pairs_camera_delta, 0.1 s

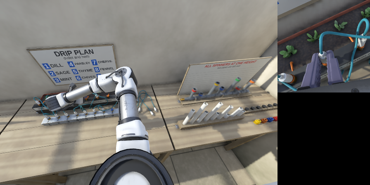R -384 27 715, 8 -11 99, 99 8 -7, 12. Base. Head -9 46. Camera 657, 0 -69 -72

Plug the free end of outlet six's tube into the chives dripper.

position x=+0 y=+8 z=+9 rotation rx=-0.1 ry=+0.0 rz=+0.0 grip=-12 | base forward=+0 left=+0 turn_left=+0.0
